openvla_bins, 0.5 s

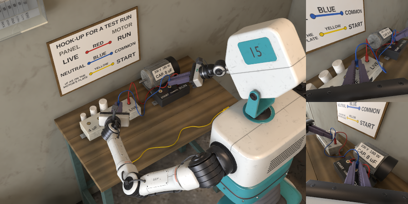R 89 -100 2063, -84 21 50, 21 -73 65, 11. L -160 15 1973, 5 -43 90, 100 3 -4, 11. Camera 1545, -2 -67 -74

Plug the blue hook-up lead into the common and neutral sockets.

127 127 127 128 128 128 0 128 129 129 127 129 129 0
